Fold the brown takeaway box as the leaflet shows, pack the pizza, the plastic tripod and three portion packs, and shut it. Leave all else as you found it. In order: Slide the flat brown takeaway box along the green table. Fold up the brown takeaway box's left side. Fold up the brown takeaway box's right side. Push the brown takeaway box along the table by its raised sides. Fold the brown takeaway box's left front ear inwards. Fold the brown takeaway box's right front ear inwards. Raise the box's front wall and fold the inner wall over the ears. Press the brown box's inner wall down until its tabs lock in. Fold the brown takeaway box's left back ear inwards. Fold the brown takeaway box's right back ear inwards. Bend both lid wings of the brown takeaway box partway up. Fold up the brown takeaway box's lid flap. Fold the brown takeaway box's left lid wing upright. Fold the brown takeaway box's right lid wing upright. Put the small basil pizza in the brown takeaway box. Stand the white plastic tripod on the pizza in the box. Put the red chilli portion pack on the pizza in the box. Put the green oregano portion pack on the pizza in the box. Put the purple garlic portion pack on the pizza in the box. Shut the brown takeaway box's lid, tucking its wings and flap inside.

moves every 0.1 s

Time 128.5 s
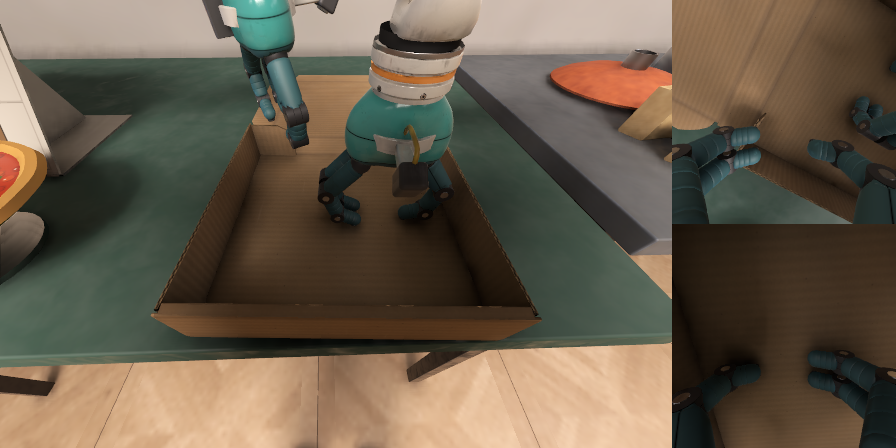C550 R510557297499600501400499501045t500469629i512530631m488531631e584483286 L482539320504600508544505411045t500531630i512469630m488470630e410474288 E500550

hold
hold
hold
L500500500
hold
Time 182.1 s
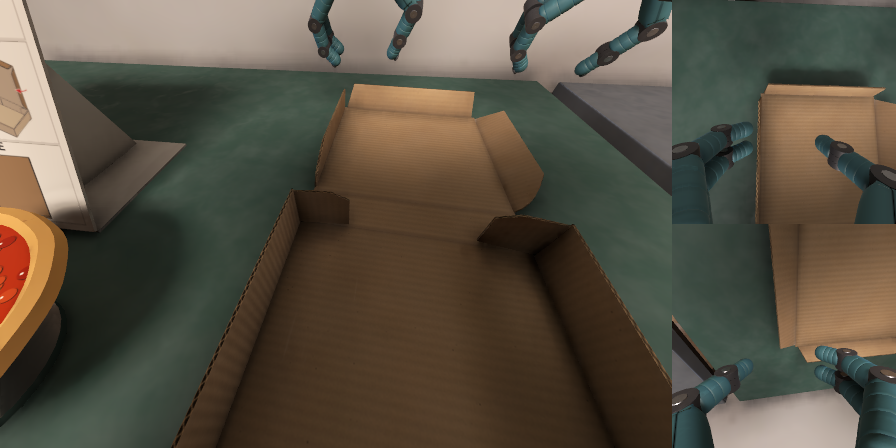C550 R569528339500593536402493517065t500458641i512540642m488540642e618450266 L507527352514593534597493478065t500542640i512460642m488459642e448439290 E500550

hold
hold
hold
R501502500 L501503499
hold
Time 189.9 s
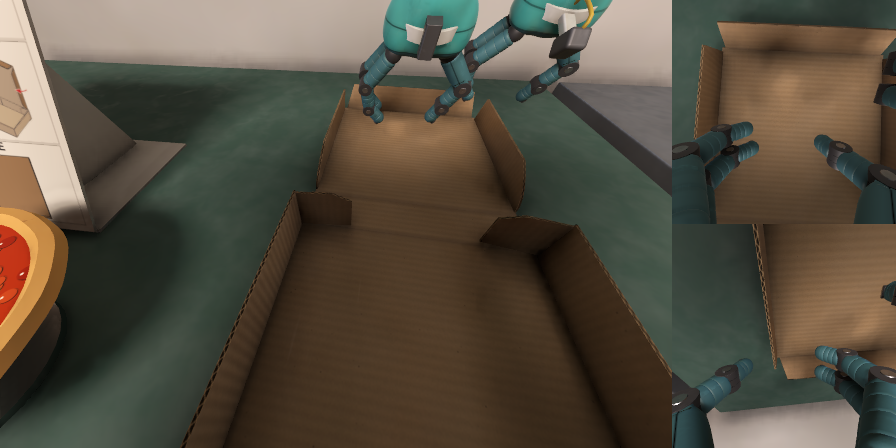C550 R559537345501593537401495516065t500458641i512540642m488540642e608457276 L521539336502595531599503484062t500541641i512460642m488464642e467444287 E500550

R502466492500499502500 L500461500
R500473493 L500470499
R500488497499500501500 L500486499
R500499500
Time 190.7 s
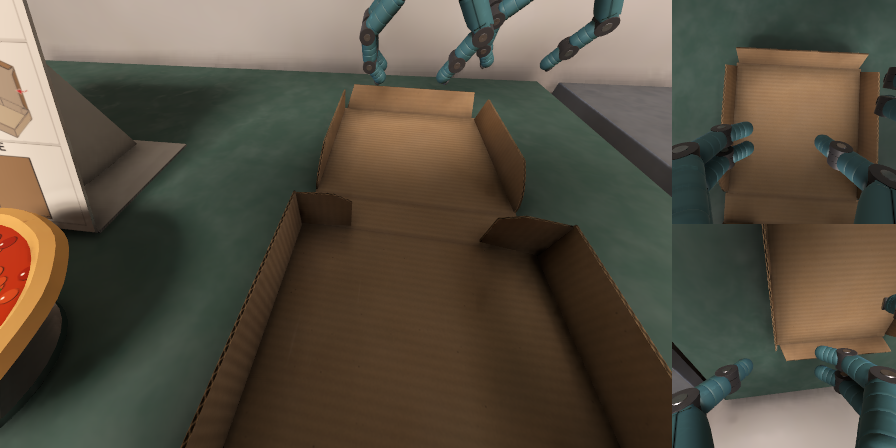C550 R559528343499593537401493515065t500458641i512540642m488540642e612451272 L522529336502595531599503484064t500541641i512460642m488460642e464436286 E500550

E516492
E544477
E578459
E607444
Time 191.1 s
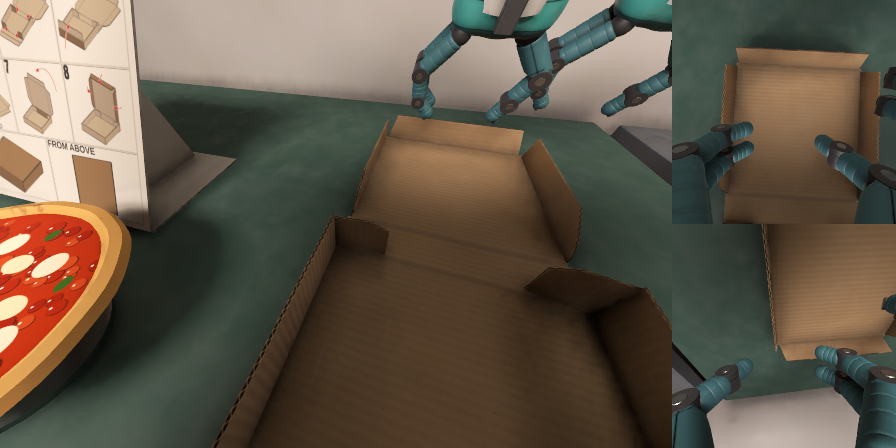C544 R582530327507593536407493536065t500458641i512540642m488540642e618454246 L544531328509595530593503463064t500541641i512460642m488460642e477438291 E512544

E622436
E621437
E603446
E570464
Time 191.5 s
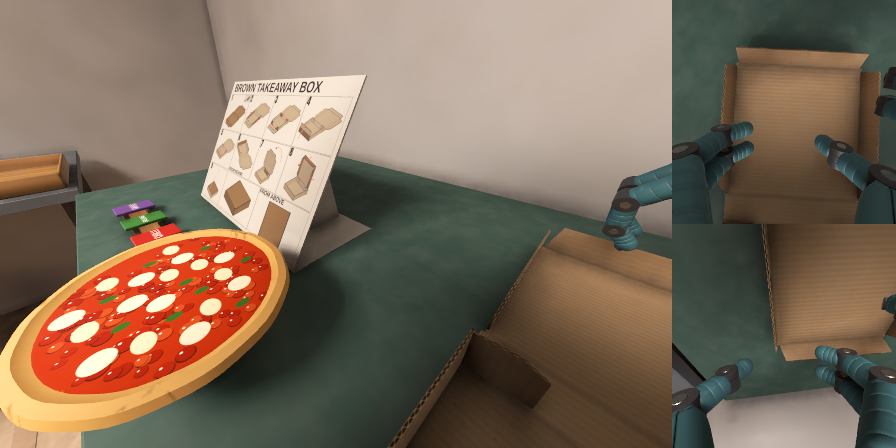C529 R619536273524593528436493576065t500458641i512540642m488540642e611460184 L586537292522595522564503423064t500541641i512460642m488460642e510444292 E541529

hold
hold
hold
hold
hold
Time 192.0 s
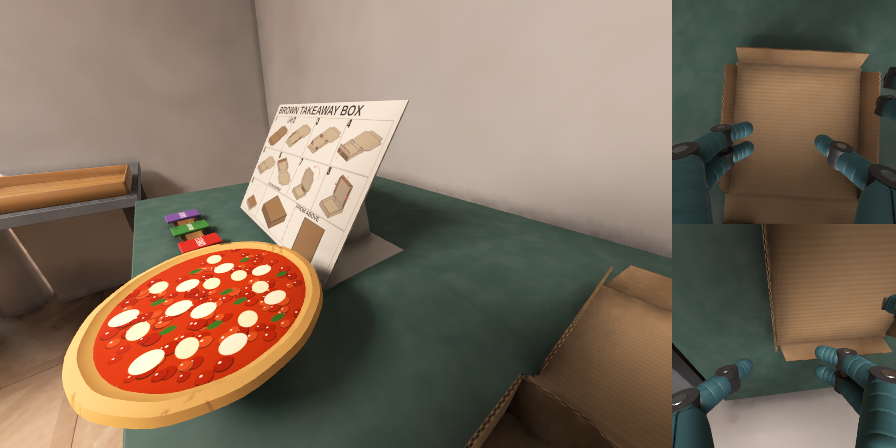C527 R622537262526593526442493581065t500458641i512540642m488540642e607461175 L591538284524595520557503418064t500541641i512460642m488460642e515445291 E546526

hold
L499500503501499501500e501497496
Re500497501 L495497517506498503500
L491494531510496505500
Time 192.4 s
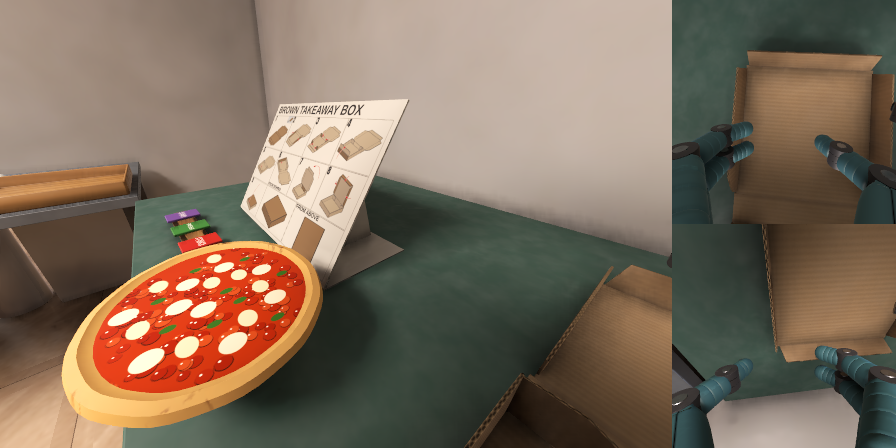C526 R622537262526593526442494581065t500458641i512540642m488540642e607460175 L589537290520594526558510419065t500541641i512460642m488460642e515444290 E546526

L489492539512495505500
L488493540513495506500
L489493540513495506500
L489493538513496506500
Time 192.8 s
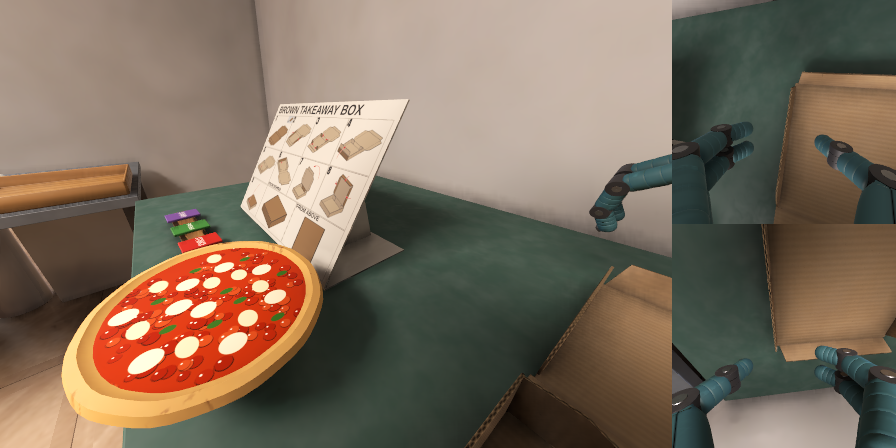C527 R622537262526593526442493581065t500458641i512540642m488540642e607460175 L585534305511590542562527426065t500541641i512460642m488460642e515443289 E546526

L489493539513496506500
L489493536512496506500e500508505
L493496523508497503500
hold
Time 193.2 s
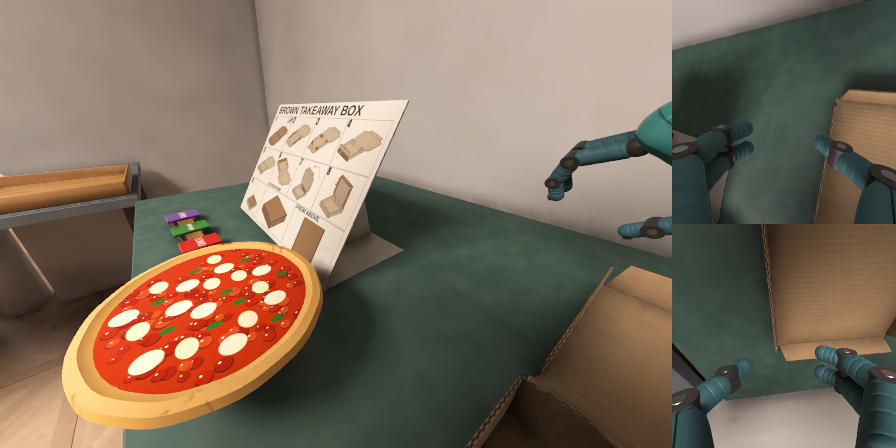C527 R622537262526593526442494581065t500458641i512540642m488540642e607460175 L580531320502582557564543436065t500541641i512460642m488460642e515445291 E546526

hold
hold
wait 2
L500500500
L500499500
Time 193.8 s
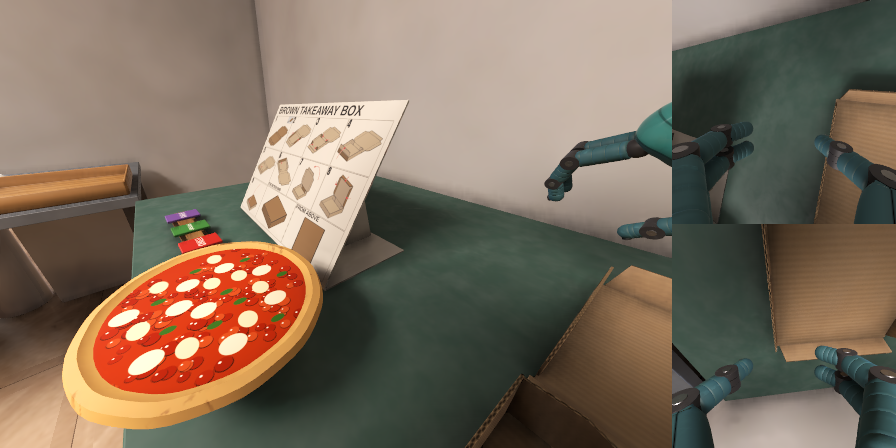C527 R622537262526593526442494581065t500458641i512540642m488540642e607460175 L580531320502582557564543436065t500541641i512460642m488460642e515445291 E546526

hold
hold
hold
B496500499
B487501498
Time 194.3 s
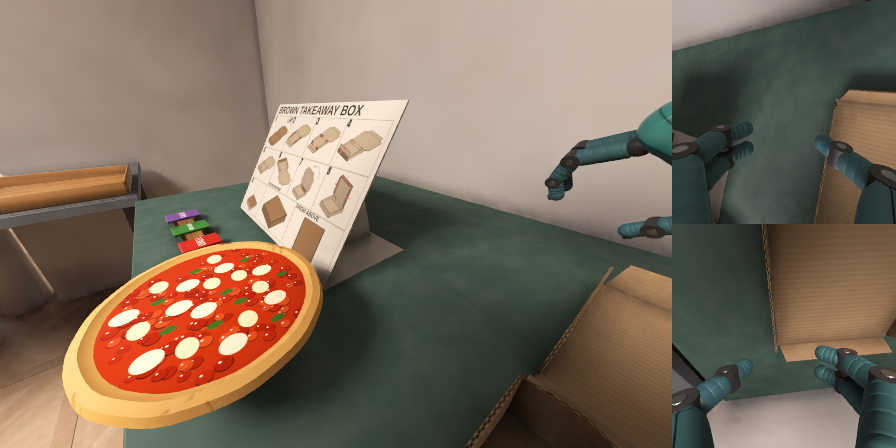C527 R622537262526593526442494581065t500458641i512540642m488540642e607460175 L580531320502582557564543436065t500541641i512460642m488460642e515445290 E546526

B473503495
B459504493
B449505491
B444506490
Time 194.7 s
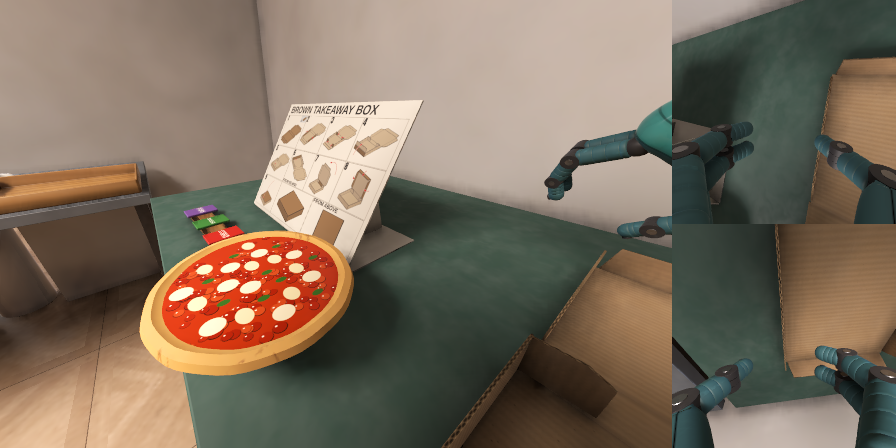C527 R622537262526593526442493581065t500458641i512540642m488540642e607460175 L580531320502582557564543436065t500541641i512460642m488460642e515445291 E546526

B441506489
B442506489
B447505490
B456504492
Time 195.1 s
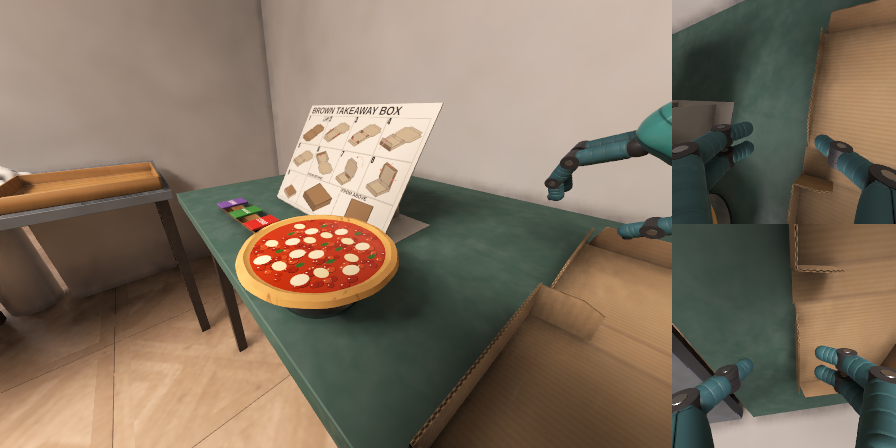C526 R622537262526593526442493581065t500458641i512540642m488540642e608460176 L580531320502582557564543436065t500541641i512460642m488460642e515445291 E546526

B467503494
L503503503500500501500 B480502496
hold
hold
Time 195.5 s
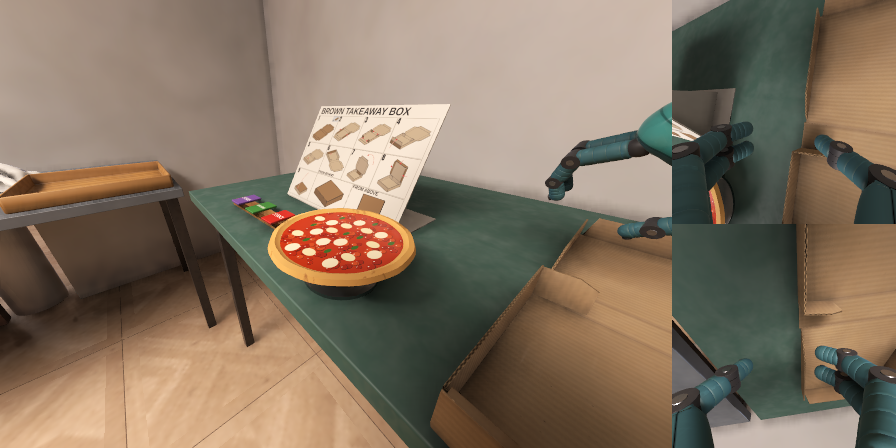C526 R622537262526593526442493581065t500458641i512540642m488540642e608460176 L580531320502582558563544436065t500541641i512460642m488460642e516445291 E546526

B500500500
Lt500503501i500497501m500497501
Lt500512505i500488505m500488505
Lt500524506i500477506m500476506
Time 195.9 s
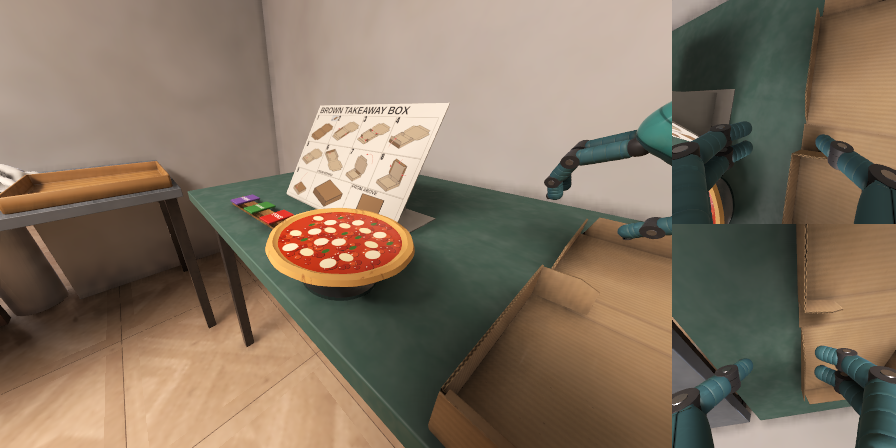C526 R622537262526593526442493581065t500458641i512540642m488540642e608460175 L580531320502582558563544436071t500545642i512456643m488457643e515445291 E546526

Lt500526505i500471504m500471504
Lt500523500i500481501m500481501
Lt500512499i500489499m500489499
Lt500506498i500495499m500495499
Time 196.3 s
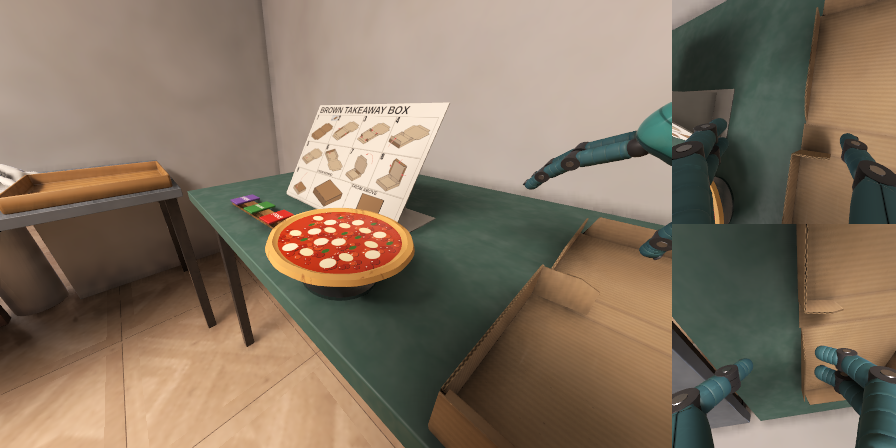C527 R622537262526593526442494581065t500458641i512540642m488540642e607460175 L580531320502582557563544436126t500573646i512430647m488430647e515445290 E546526

hold
hold
Rt500498501i500503502m500503502
Rt500488505i500512505m500512505
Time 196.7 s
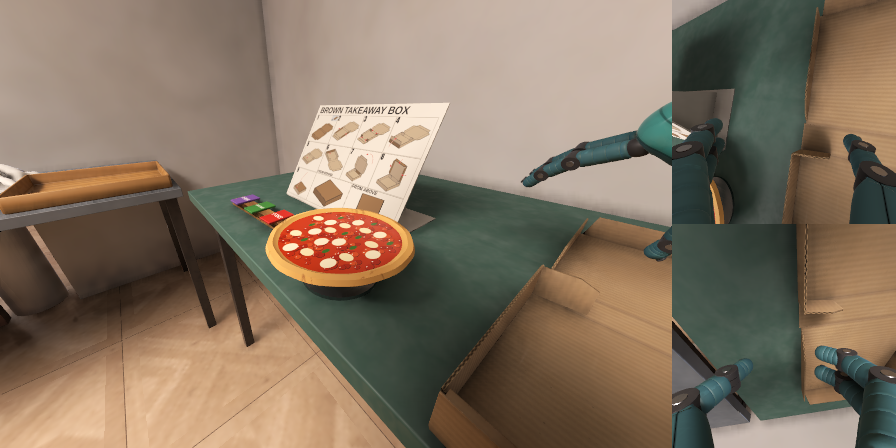C527 R622537262526593526442493581066t500458641i512541642m488541642e607460175 L580531320502582557563544436126t500575645i512426646m488426646e515445290 E546526

Rt500476506i500521506m500521506
Rt500473504i500528503m500528503
Rt500478500i500519501m500519501
hold
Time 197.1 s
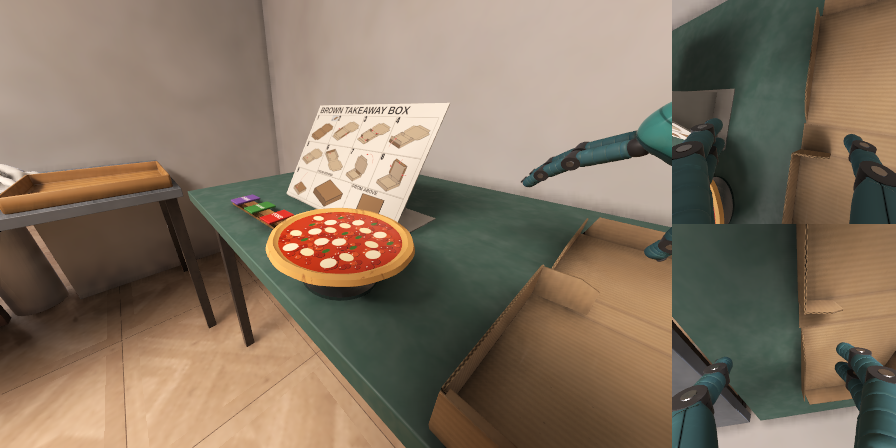C527 R622537262526593526442494581121t500430647i512568647m488568647e607460175 L580531320502582557563544436126t500575645i512426646m488426646e515445290 E546526

Ri500506499m500506499
Rt500498499
Rt500501500i500499500m500499500 Lt500498500i500502500m500502500
Rt500510500i500488500m500488500 Lt500489500i500510500m500510500
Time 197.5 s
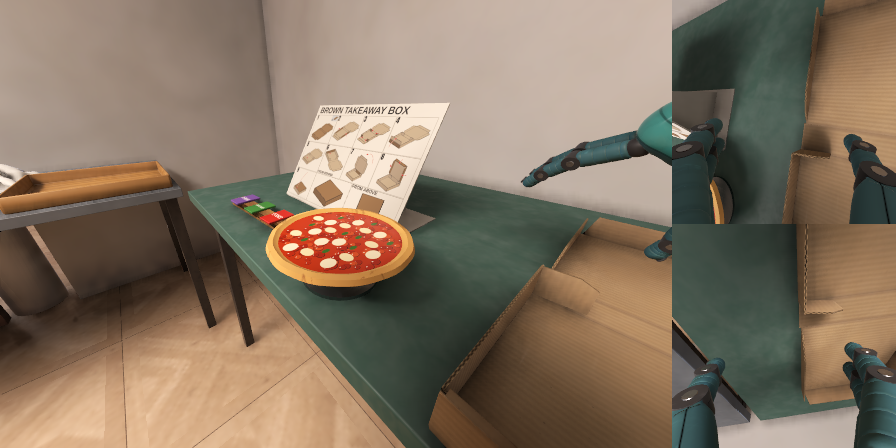C527 R622537262526593526442493581126t500426646i512573646m488573646e607460175 L580531320502582557563544436126t500575645i512426647m488426647e515445290 E546526

Rt500512500 L500499500t500487500i500512500m500512500
R500499500t500511500i500489500m500489500 Lt500488500i500511500m500511500
Rt500508499i500496499m500496499 Lt500492500i500510500m500510500
Rt500506500i500496500m500496500 Lt500494500i500504500m500504500
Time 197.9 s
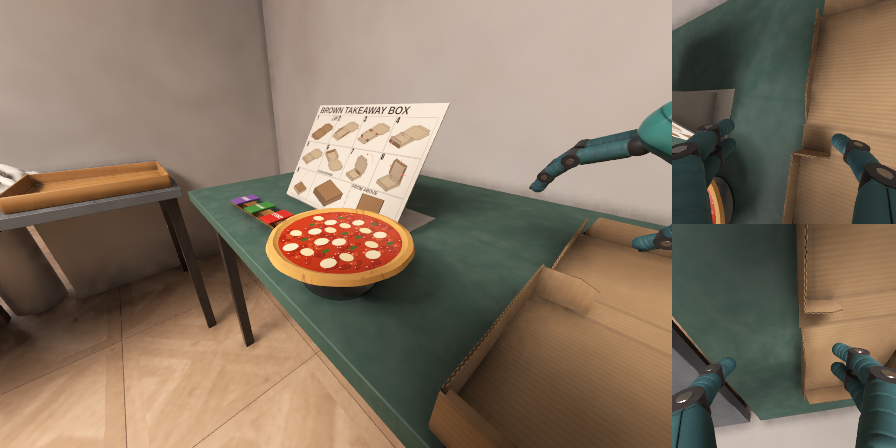C527 R622537262526593526442493581104t500439646i512560647m488560647e607460175 L580531320502582557563544436104t500561645i512440647m488440647e515445290 E546526

Rt500499500i500499500m500499500 Li500504500m500504500
Rt500503502i500492501m500492501 Lt500502501i500503500m500502500
Rt500500499i500498500m500498500 Lt500505500i500500499m500500499
Rt500502500i500498500m500498500 Lt500501500i500501500m500501500
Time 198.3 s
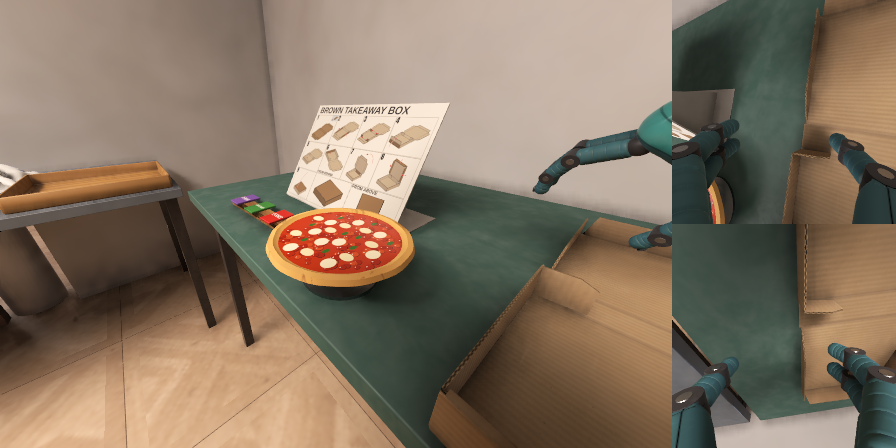C527 R622537262526593526442493581096t500442647i512554647m488555647e607460175 L580531320502582557563544436100t500560646i512444647m488443647e515445290 E546526

Rt500511500i500492500m500492500 Lt500489501i500507501m500508501
Rt500500499i500501500m500501500 Lt500497499i500501500m500501500
Rt500500499 Lt500493500i500505500m500506500
R496500500499495500500 L496500499498495498500t500503499i500497499m500497499
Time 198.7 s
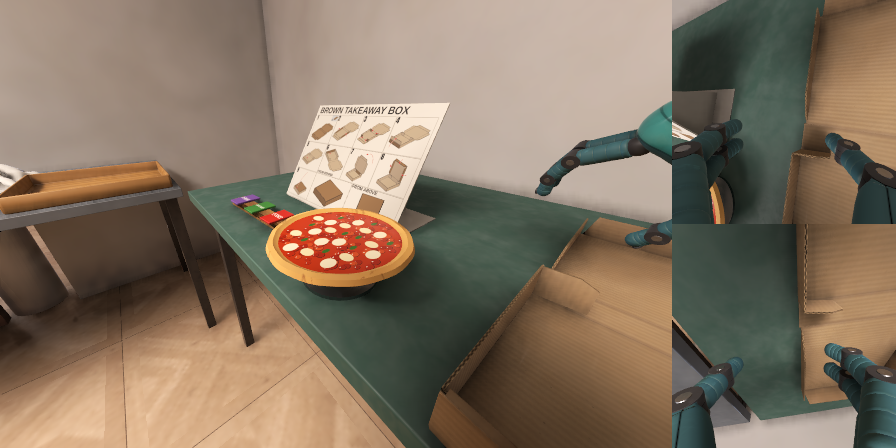C527 R622537262526593526442493581092t500445646i512553647m488554647e607460175 L580531320502582557563544436092t500555646i512447647m488447647e515445290 E546526

R490500500498488500500 L489501497496488496500
R486499500497484500500 L486500497495484495500i500497500
R486499500497484500500 L485500496494483495500m500498500
R486498500497484499500 L485501497493483495500
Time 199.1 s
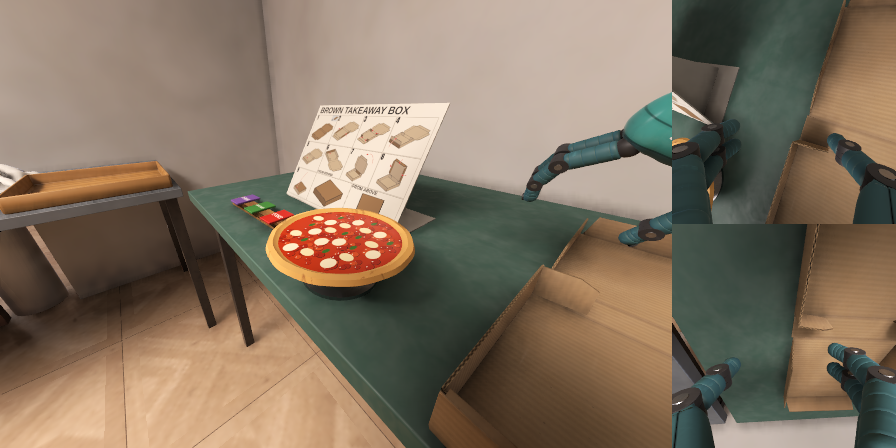C527 R617537262520594527426497568095t500443645i512556647m488556647e607459174 L574531319496586551579534449096t500557646i512444646m488445646e513443293 E546526

R486499500497483500500 L485501497494483495500
R486499500497483500500 L485501497494483496500
R486499499497484500500 L485501497494483496500
R486499500497484500500 L485501497494483495500
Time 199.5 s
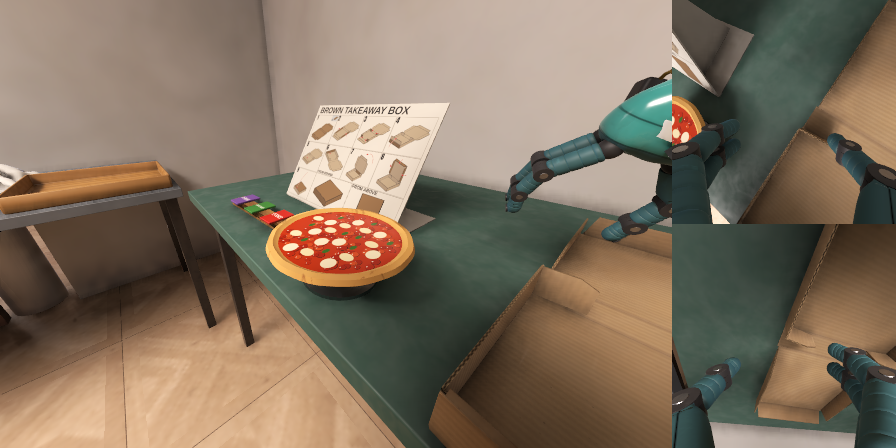C527 R610536262514595527412500547095t500443645i512556647m488556647e607459174 L568532317490591541592524468096t500557646i512444647m488444646e509440298 E546526

R486499500497484500500 L485500497494483495500
R486499500497484500500e499496504 L485501497493483495500
R486499500497484500500 L485501497494483495500
R486499501497483499500 L484501497494483495500
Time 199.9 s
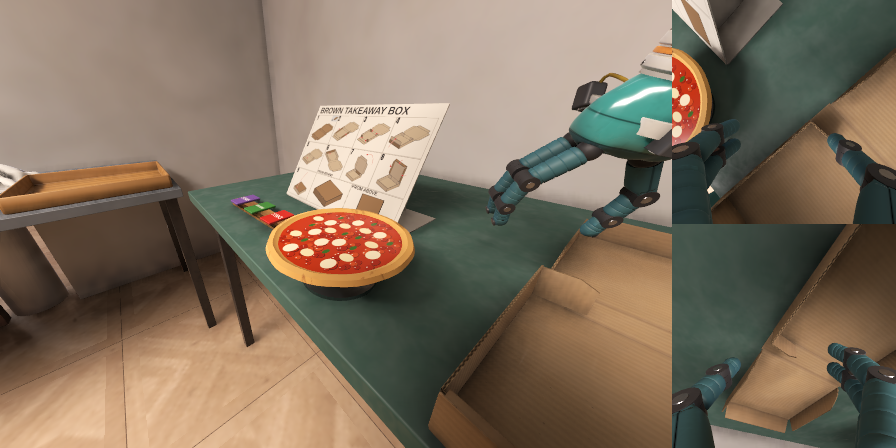C527 R604536262508596526403502524095t500443645i512556647m488556647e607458175 L561532315489595530599514492096t500557646i512444647m488444646e504437302 E546526

R486500500497483500500 L484501497494484495500
R487499500497484500500 L485501497494484495500e487491510
R486499500497484500500 L485500497494483495500e487491509
R486499501497484500500 L484501497494483496500e485492510
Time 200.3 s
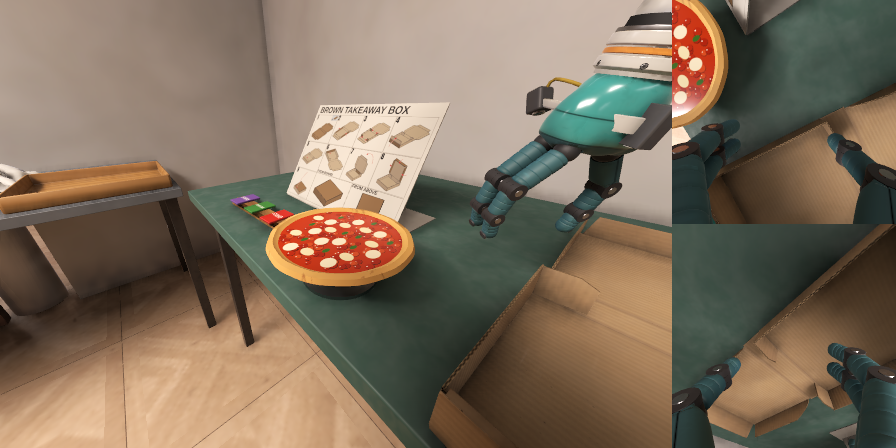C527 R599535262503597523400503501095t500443645i512556647m488556647e607458177 L555532314490598520599507513096t500557646i512444647m488444646e498433307 E546526

R486498501497484500500 L484500497494484495500
R486499500496484500500 L484501497493484495500
R486499500497484499500 L485501497493483495500
R486499500497484499500 L485501497494483495500
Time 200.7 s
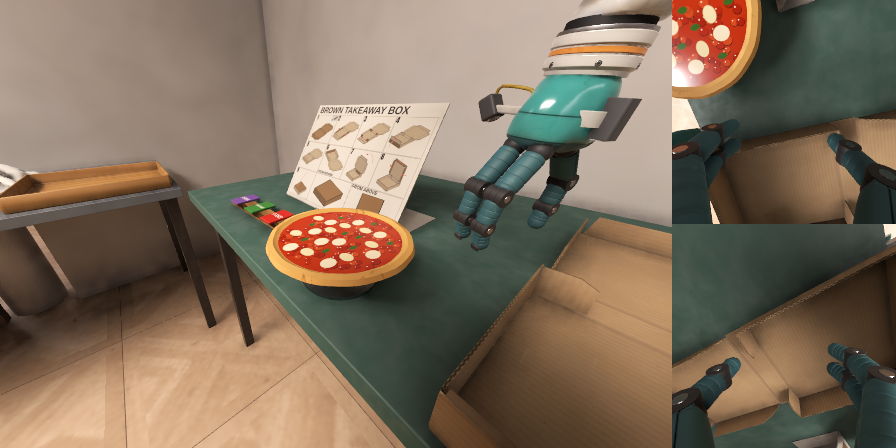C527 R592535262498598518404503473095t500443645i512556647m488556647e607458180 L547533312495600507591502541096t500557646i512444647m488444646e491430312 E546526

R486499500497484500500e498497509 L484501497494483495500e478498516
R486499501497484500500 L484501497494483495500e476501517
R486499501497484500500 L484501497494484496500
R486499500497483500500 L484501497494484495500e477500513
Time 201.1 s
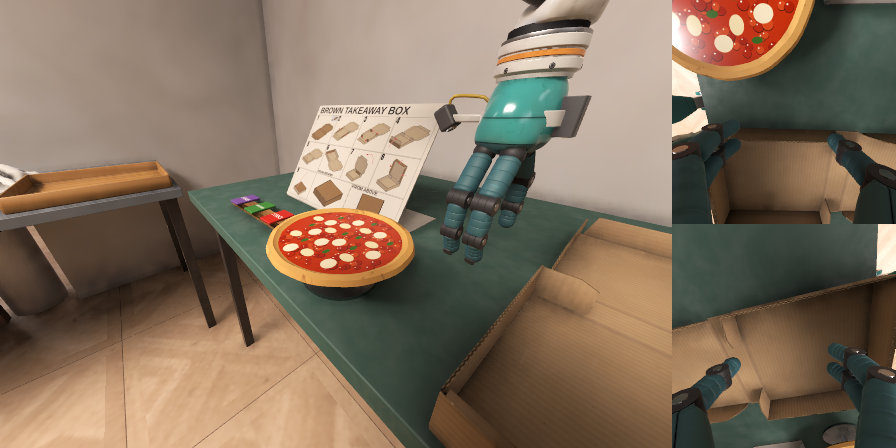C527 R586535262495599513412502453095t500443645i512556647m488556647e606457184 L541534310501600499580500560096t500557646i512444647m488444646e481429318 E546526

R486500500497484500500 L484501497494483495500e473503516
R490500500497489500500 L489501498495488497500
L495500499
R501499500500499500500
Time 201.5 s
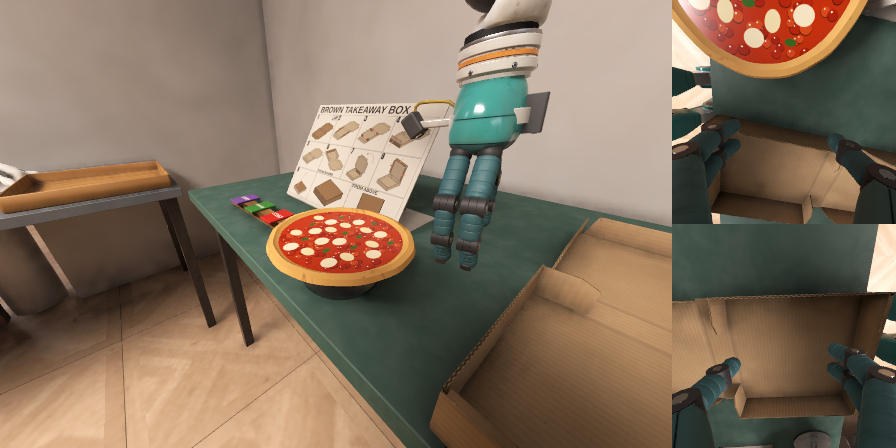C527 R581534262493599508423499436095t500443645i512556647m488556647e606457187 L536534309508599492566501575096t500557646i512444647m488444646e473430323 E546526

R501500500
hold
hold
hold
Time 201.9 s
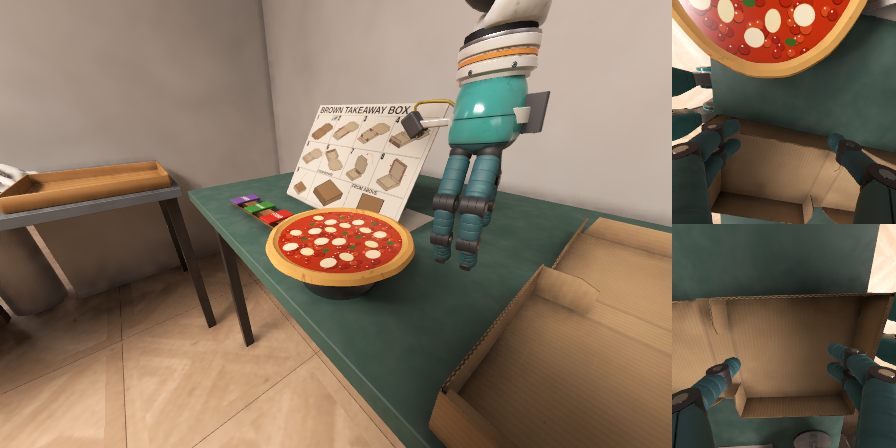C527 R581534262493599508423499436095t500443645i512556647m488556647e606457187 L536534309508599492566501575096t500557646i512444647m488444646e473430323 E546526

R500499500
hold
R500499501
hold
hold
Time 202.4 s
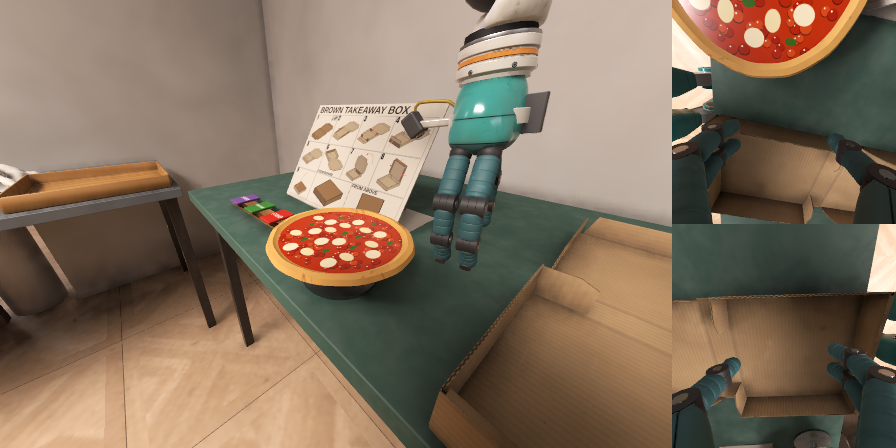C527 R581534262493599508423499436095t500443645i512556647m488556647e606457188 L536534309508599492566501575096t500557646i512444647m488444646e473430323 E546526

B500500502
B500501509
B501504522
R499500500 B502506536
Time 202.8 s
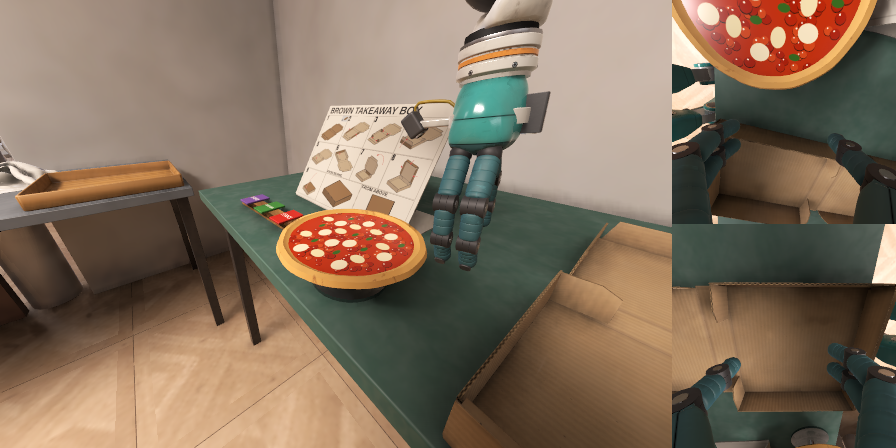C526 R581534262493599508423499436095t500443645i512556647m488556647e605457186 L536533309508599492566501575096t500557646i512444647m488444646e475430323 E546526

B503508548
B504509558
B504510566
B504511571
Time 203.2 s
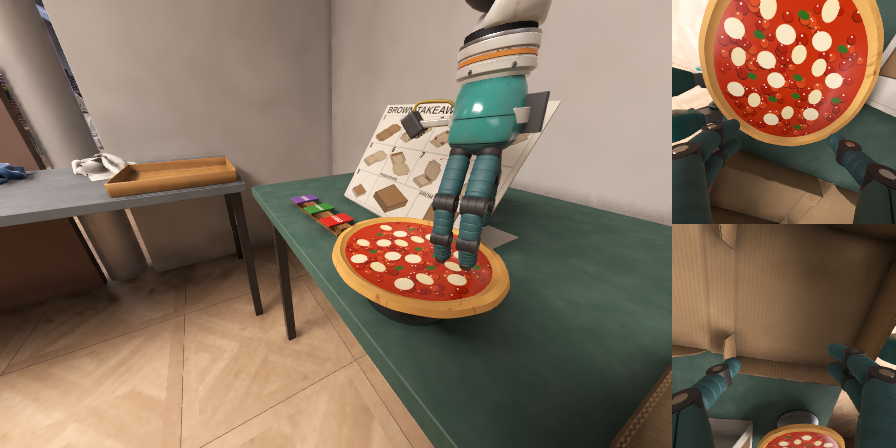C526 R581534262493599508423499436095t500443645i512556647m488556647e605457183 L536534309508599492566501575096t500557646i512444647m488444646e476430322 E546526

B504512573
B504511572
B503511568
B503510561
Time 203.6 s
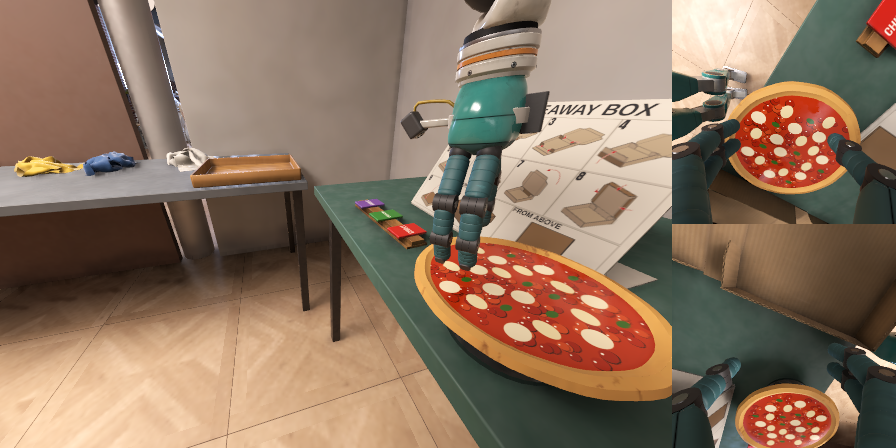C527 R581534262493599507423499436095t500443645i512556647m488556647e605457184 L536534309508599492566501575096t500557646i512444647m488444646e476430322 E546526

B503508553
B503506543
B502505530
B501503515
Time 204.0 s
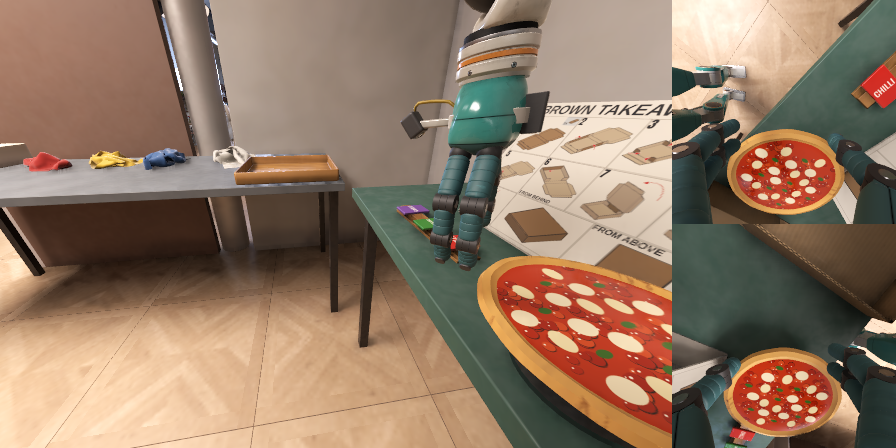C527 R581534262493599507423499436095t500443645i512556647m488556647e606457187 L536534309508599492566501575096t500557646i512444647m488444646e474430322 E546526

hold
hold
hold
hold
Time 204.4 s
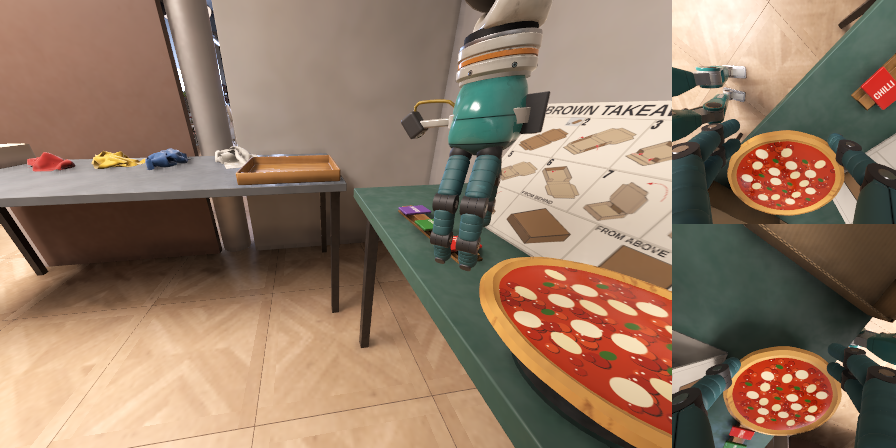C526 R581534262493599508423499436095t500443645i512556647m488556647e606457188 L536534309508599492566501575096t500557646i512444647m488444646e473430323 E546526

hold
E498500
E482502
E453505
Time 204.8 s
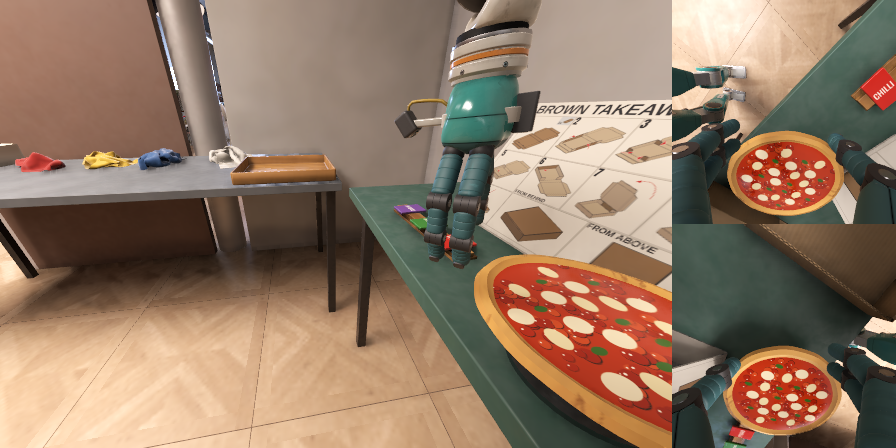C527 R579534265493599507425499433095t500443645i512556647m488556647e607457192 L532533310508599492563501577096t500557646i512444647m488444646e469430322 E544526

E419510
E392513
E377515
E380515
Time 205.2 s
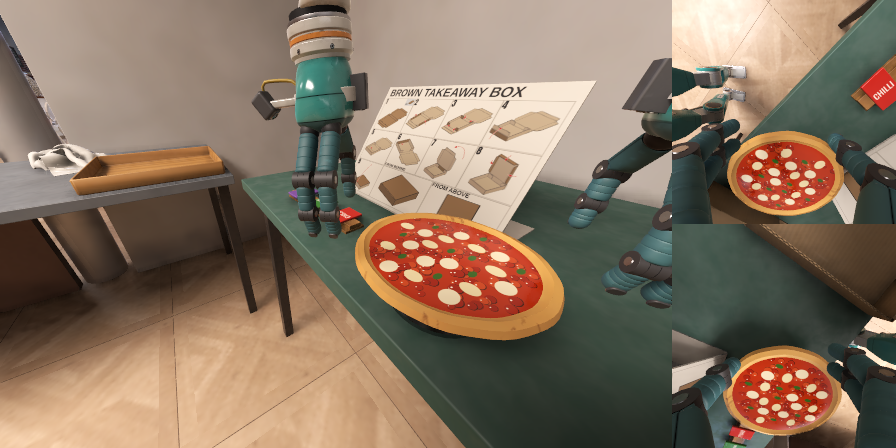C530 R554532298490599503463499407095t500443645i512556647m488556647e611456244 L492532317511599497522501598096t500557646i512444647m488444646e430428299 E517530

E398513
E431508
hold
hold
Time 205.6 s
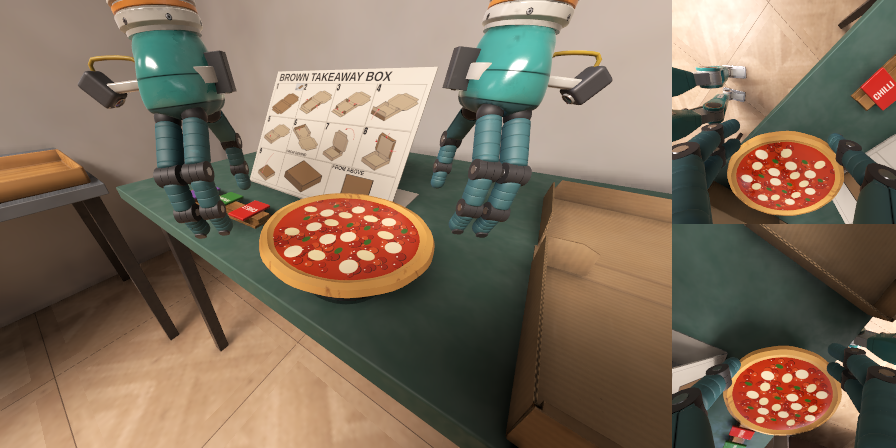C532 R531531311489599500492499400095t500443645i512556647m488556647e601455277 L466531311511599500492501600096t500557646i512444647m488444646e412427276 E500532

hold
hold
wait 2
R501501500 L501501500
R504506500 L503505500
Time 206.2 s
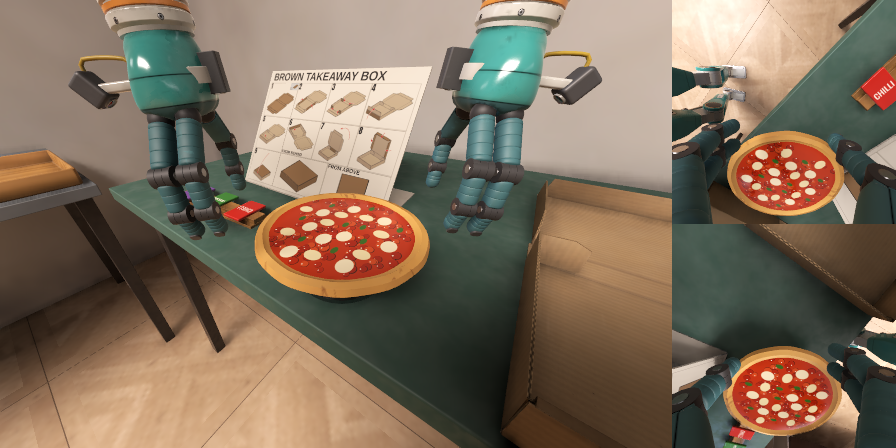C532 R530532312489599500493500400095t500443645i512556647m488556647e601455278 L465532311511599500492501600096t500557646i512444647m488444646e412428275 E499532

R507512500 L506511500501500501500
R504520500 L505518500
R500524500 L504523500
R498523500 L502523501
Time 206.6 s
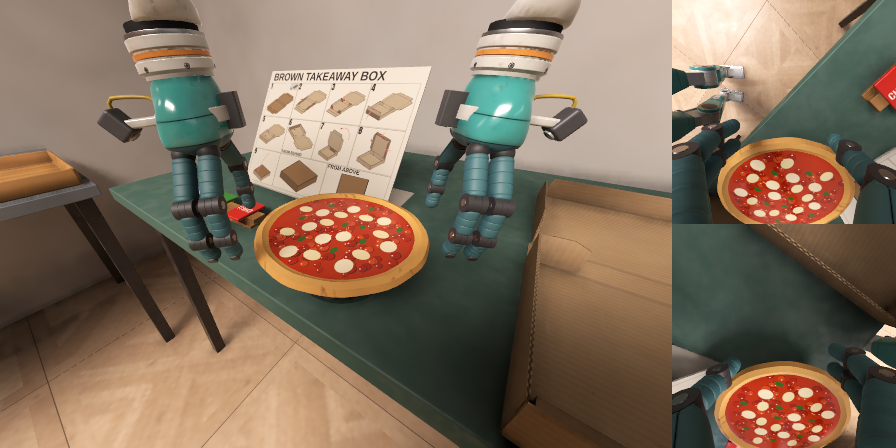C532 R531541311489599500493499400095t500443645i512556647m488556647e601459278 L467540311510599501492500600096t500557646i512444647m488444646e416431279 E499532

R497520500501500500500 L502520500
R497518500 L502518500
R498516500 L502517500
R499510500 L501510500e500510504
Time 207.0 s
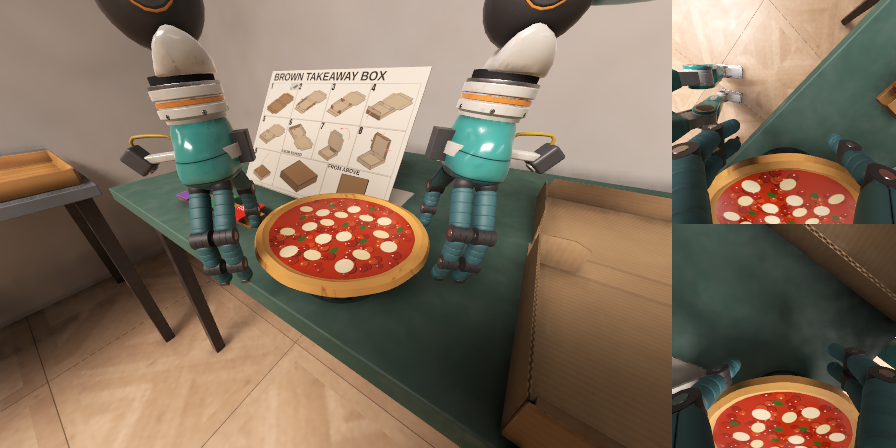C532 R530548311489599501493500400095t500443645i512556647m488556647e600464280 L468548311510599501492500600096t500557646i512444647m488444646e419436282 E499532

Le497505501
R500500500 L500500500
hold
hold
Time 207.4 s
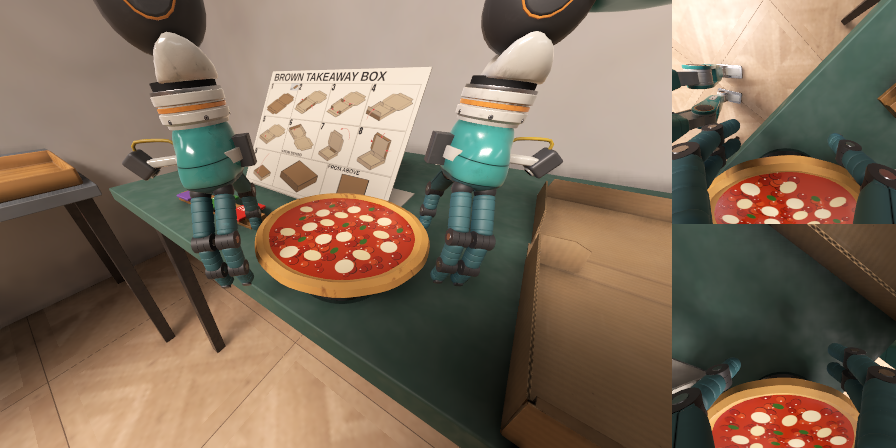C532 R530549311489599501493500400095t500443645i512556647m488556647e600464280 L468548311510599501491500600096t500557646i512444647m488444646e418437282 E499532

hold
hold
R501499500
hold
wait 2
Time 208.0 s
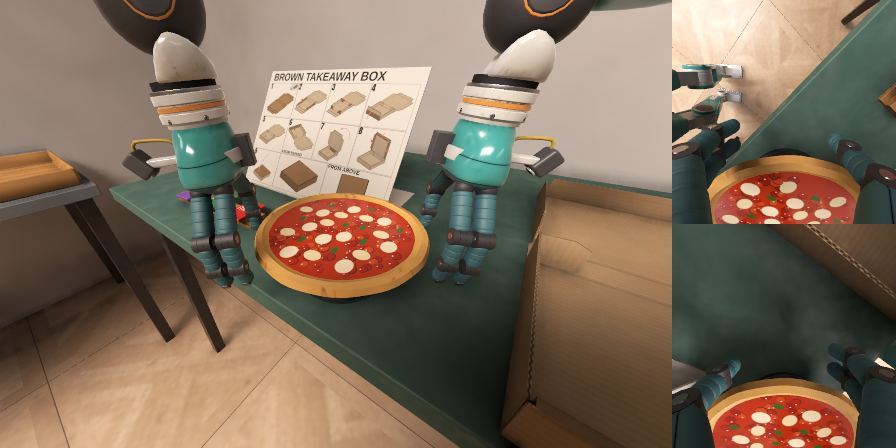C532 R531548311489599501493500400095t500443645i512556647m488556647e600464280 L468548311510599501492500600096t500557646i512444647m488444646e418437282 E499532

R496500500 L504500500
R492500500 L508500500
R491500500 L509500500
R491500500 L509500500
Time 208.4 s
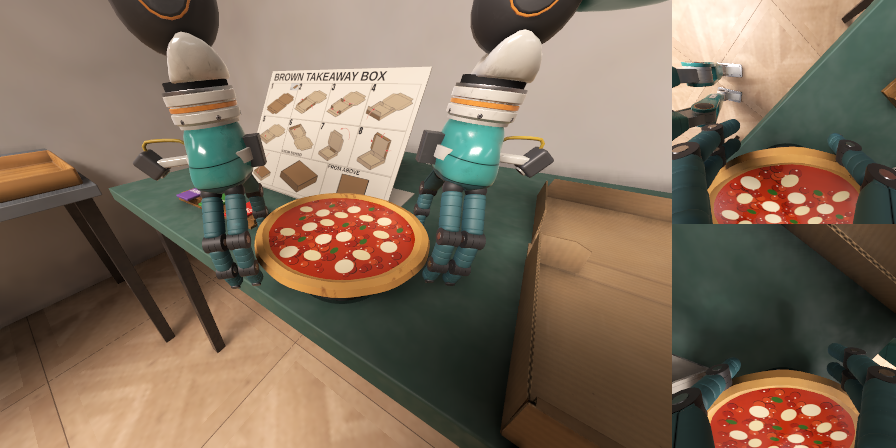C532 R528548311489599501493500400095t500443645i512556647m488556647e598465281 L471548311510599501492500600096t500557646i512444647m488444646e420437283 E499532

R492500500e493498504 L508500500
R494500500 L506500500
R493500500 L507499500500500499500
R492500501 L509499500
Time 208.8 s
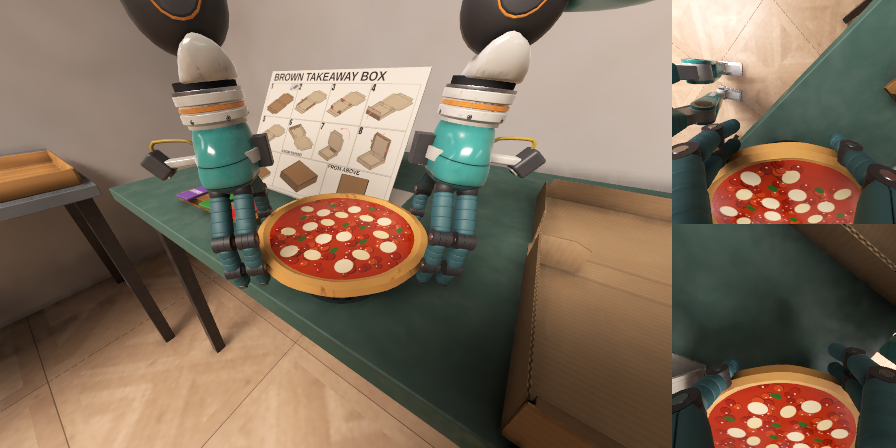C532 R526549311490600501492500400096t500443645i512556647m488557647e596464282 L473548311510600501490500599098t500559645i512444647m488444646e422437283 E499532

R492499501 Lt500498500
R493499500t500500501m500499500
hold
Rm500498500 Lt500497501
hold
Rt500501500
